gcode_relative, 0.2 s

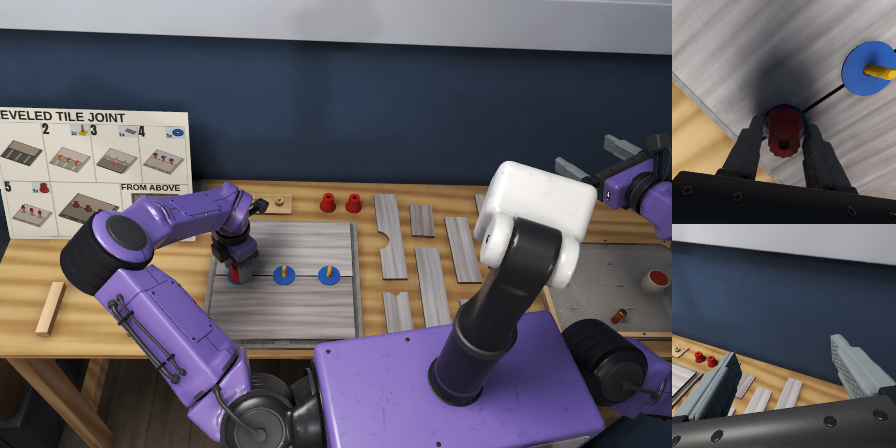R 416 -375 393, 94 16 -29, 22 -95 21, 94. L 499 262 51, 0 0 -100, -84 -55 0, 42. Base. Camera -183 236 1048, 60 -16 -78, -19 -98 6

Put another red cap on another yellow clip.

T2 G91 G1 X2.1 Y-2.4 Z22.0 A-0.2 B-0.1 C0.2 S41.8
